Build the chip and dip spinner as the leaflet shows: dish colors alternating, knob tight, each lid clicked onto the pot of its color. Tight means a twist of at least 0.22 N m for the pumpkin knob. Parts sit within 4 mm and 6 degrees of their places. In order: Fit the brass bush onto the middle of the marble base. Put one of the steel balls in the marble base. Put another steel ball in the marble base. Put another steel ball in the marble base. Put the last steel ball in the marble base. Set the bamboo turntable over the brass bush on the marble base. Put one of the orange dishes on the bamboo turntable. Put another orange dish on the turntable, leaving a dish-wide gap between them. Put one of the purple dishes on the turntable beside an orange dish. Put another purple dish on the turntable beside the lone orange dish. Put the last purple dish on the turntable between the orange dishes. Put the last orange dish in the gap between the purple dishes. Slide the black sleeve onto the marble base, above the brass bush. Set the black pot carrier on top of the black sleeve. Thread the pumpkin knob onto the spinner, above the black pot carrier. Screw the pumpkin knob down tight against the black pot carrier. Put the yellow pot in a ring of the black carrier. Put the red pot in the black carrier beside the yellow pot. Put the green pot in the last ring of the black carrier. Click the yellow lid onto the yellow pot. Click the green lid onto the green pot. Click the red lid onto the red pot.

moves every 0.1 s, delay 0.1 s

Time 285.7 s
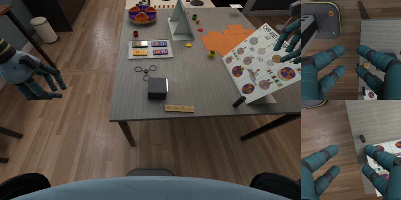C557 R605559332500600500517500599036t519474631i519527631m481526631r481474631e621535264 L425578311526597499500500600016t518516631i519484631m481484631r481516631e373546248 E500557

B496429534
B496431533
B496433532
B496434531
B496436531
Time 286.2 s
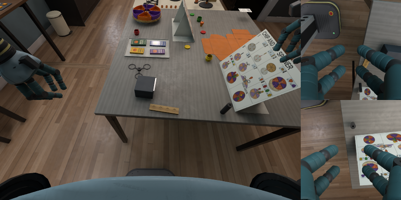C557 R605560332500600500517500599036t519474631i519527631m481526631r481474631e621535264 L425578311526597499500501600016t518516631i519484631m481484631r481516631e373546248 E500557

B496439529
B496442528
B496444527
B496447525
B496450523
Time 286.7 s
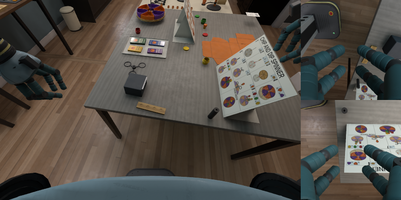C557 R605560332500600500517500599036t519474631i519527631m481526631r481474631e621535264 L425578311526597499500501600016t518516631i519484631m481484631r481516631e373546248 E500557

B497454522
B497457521
B497460519
B497464517
B498468515
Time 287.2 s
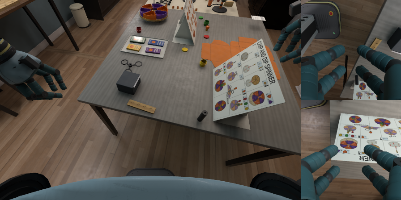C557 R605560332500600500517500599036t519474631i519527631m481526631r481474631e621535264 L425578311526597499500501600016t518516631i519484631m481484631r481516631e373546248 E500557

B498472514
B498476512
B498480510
B499484507
B499488506
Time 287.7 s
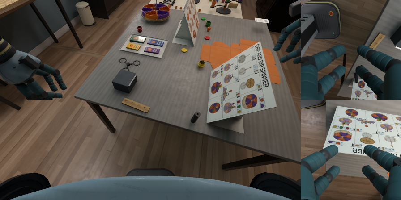C557 R605560332500600500517500599036t519474631i519527631m481526631r481474631e621535263 L425578311526597499500501600016t518516631i519484631m481484631r481516631e373546248 E500557

B499492504
hold
hold
hold
hold
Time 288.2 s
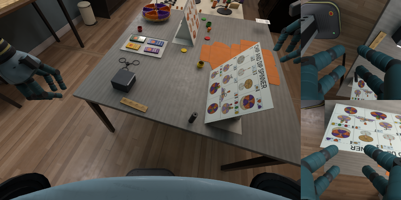C557 R605560332500600500517500599036t519474631i519527631m481526631r481474631e621535264 L425578311526597499500501600016t518516631i519484631m481484631r481516631e373546248 E500557

hold
hold
hold
B499498501
B496495503
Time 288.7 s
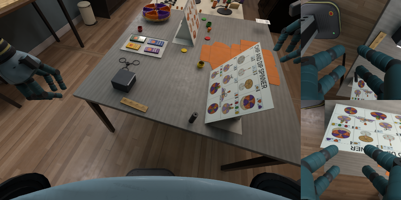C557 R605560332500600500517500599036t519474631i519527631m481526631r481474631e621535263 L425578311526597499500501600016t518516631i519484631m481484631r481516631e373546248 E500557

B493491506
B490487509
B487483513
B483478516
B480474518
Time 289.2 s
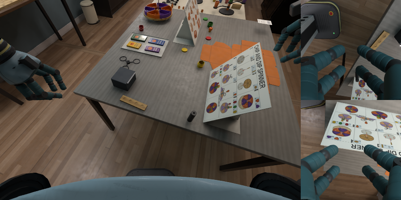C557 R606559332500600500517500599036t519474631i519527631m481526631r481474631e622535263 L426578310526597499500501600016t518516631i519484631m481484631r481516631e374546247 E500557

B478470520
B475467523
B472463526
B470459528
B468456530
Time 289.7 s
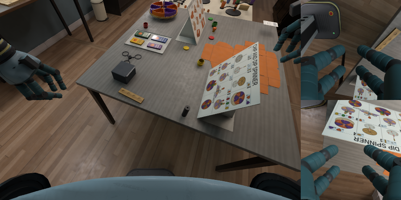C557 R606559332500600500517500599036t519474631i519527631m481526631r481474631e622535263 L426578310526597499500501600016t518516631i519484631m481484631r481516631e374546247 E500557

B466453533
B463450535
B461447536
B460445538
B459443540
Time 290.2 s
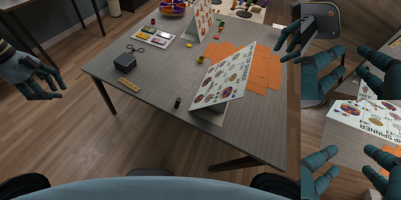C557 R606559332500600500517500599036t519474631i519527631m481526631r481474631e622535263 L426579310526597499500501600016t518516631i519484631m481484631r481516631e374546247 E500557

B457441541
B456439541
B455437542
B455436544
B454436544
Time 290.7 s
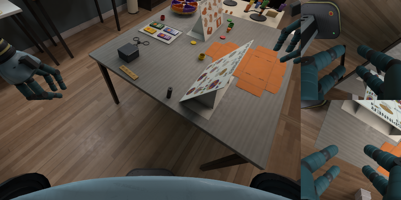C557 R606559332500600500517500599036t519474631i519527631m481526631r481474631e622535264 L426578311526597499500501600016t518516631i519484631m481484631r481516631e374546248 E500557

B454436544
B453436544
B454435545
B454436544
B455437543
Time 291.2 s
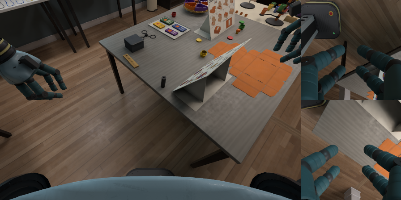C557 R605559332500600500517500599036t519474631i519527631m481526631r481474631e622535264 L426578311526597499500501600016t518516631i519484631m481484631r481516631e374546248 E500557

B455438542
B456439542
B458441541
B459443539
B460445538
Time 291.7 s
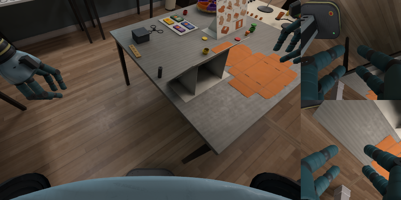C557 R605560332500600500517500599036t519474631i519527631m481526631r481474631e621535264 L425578311526597499500501600016t518516631i519484631m481484631r481516631e373546248 E500557

B462448536
B464450534
B466453532
B468456530
B470460528
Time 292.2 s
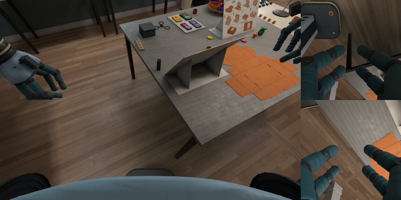C557 R605560332500600500517500599036t519474631i519527631m481526631r481474631e621535264 L425578311526597499500501600016t518516631i519484631m481484631r481516631e373546248 E500557

B472464526
B475467523
B479471520
B482475517
B484479515
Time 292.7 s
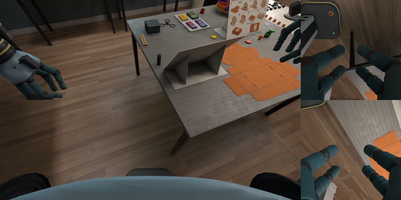C557 R605560332500600500517500599036t519474631i519527631m481526631r481474631e621535264 L425578311526597499500500600016t518516631i519484631m481484631r481516631e373546248 E500557

B487483512
B490487509
B493492506
B497496503
hold
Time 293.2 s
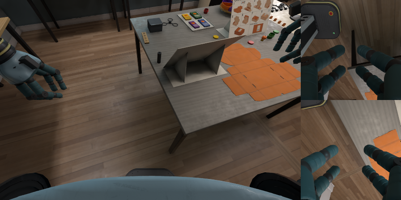C557 R605560332500600500517500599036t519474631i519527631m481526631r481474631e621535264 L425578311526597499500501600016t518516631i519484631m481484631r481516631e373546248 E500557

hold
hold
hold
hold
hold
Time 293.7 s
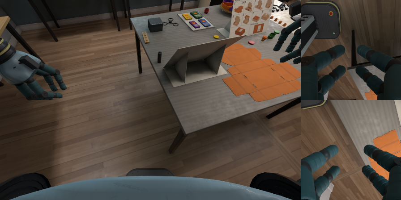C557 R605560332500600500517500599036t519474631i519527631m481526631r481474631e621535263 L426578310526597499500501600016t518516631i519484631m481484631r481516631e373546247 E500557

hold
hold
hold
B500497501
B500494503
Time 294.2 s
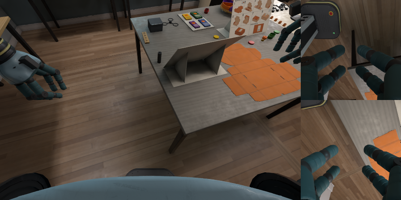C557 R605560332500600500517500599036t519474631i519527631m481526631r481474631e621535263 L425578311526597499500501600016t518516631i519484631m481484631r481516631e373546248 E500557

B499489506
B499485508
B499480510
B499477512
B498473514
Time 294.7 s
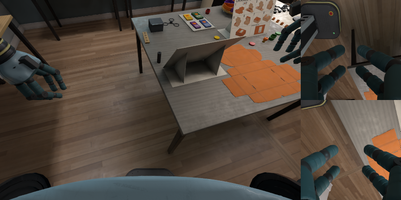C557 R606559332500600500517500599036t519474631i519527631m481526631r481474631e622535264 L426578311526597499500501600016t518516631i519484631m481484631r481516631e374546248 E500557

B498469516
B499465518
B499461520
B498458522
B498454523
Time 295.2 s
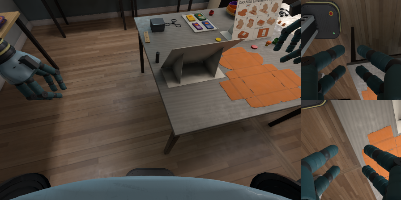C557 R606559332500600500517500599036t519474631i519527631m481526631r481474631e622535264 L426578311526597499500501600016t518516631i519484631m481484631r481516631e374546248 E500557

B498451525
B498447527
B498445529
B498442530
B498439531
